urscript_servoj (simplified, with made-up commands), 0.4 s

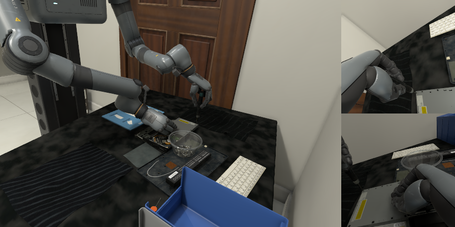R joints 36 12 -81 74 151 44 -26, 473 162 533, 25 74 -63, 95 -32 1, 0, tips 17 38 122, 24 50 125, 6 44 71, -13 40 63. L joints 0 22 -24 102 -14 -72 57, 527 271 621, -1 6 -100, -89 -46 -2, 8, tips 17 -34 123, 24 -57 124, 6 -59 124, -14 -43 56. Torso joints 526. Base. Camera 883 -468 960, -50 74 -44, 81 59 7
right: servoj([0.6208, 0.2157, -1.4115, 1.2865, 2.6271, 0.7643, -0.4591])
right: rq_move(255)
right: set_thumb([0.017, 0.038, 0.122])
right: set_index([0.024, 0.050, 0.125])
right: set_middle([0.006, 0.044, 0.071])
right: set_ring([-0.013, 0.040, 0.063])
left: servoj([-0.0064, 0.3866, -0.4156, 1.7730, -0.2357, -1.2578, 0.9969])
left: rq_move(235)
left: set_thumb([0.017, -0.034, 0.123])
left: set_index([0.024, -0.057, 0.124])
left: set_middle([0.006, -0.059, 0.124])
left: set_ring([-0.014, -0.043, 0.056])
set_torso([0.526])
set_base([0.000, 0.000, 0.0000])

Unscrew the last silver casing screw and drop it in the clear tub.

right: servoj([0.6198, 0.2117, -1.4128, 1.2779, 2.6245, 0.7622, -0.4581])
right: set_thumb([0.016, 0.039, 0.122])
right: set_index([0.024, 0.052, 0.125])
right: set_middle([0.006, 0.044, 0.072])
left: servoj([0.2386, 0.1676, -0.3920, 1.4425, -0.4215, -1.7746, 1.6687])
left: rq_move(255)
left: set_thumb([0.022, -0.069, 0.106])
left: set_index([0.023, -0.039, 0.116])
left: set_middle([0.006, -0.039, 0.112])
left: set_ring([-0.013, -0.042, 0.057])
set_base([0.000, 0.000, -0.0001])
